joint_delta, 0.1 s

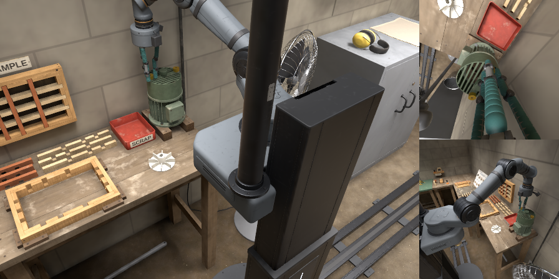R joints 27 -39 54 61 -22 76 -170, 671 33 258, 1 0 -100, 32 95 0, 24. Torso joints 901. Base. Camera -424 538 915, 63 -45 -64, -58 -81 1

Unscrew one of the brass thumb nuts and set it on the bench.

R511488506485500512620515
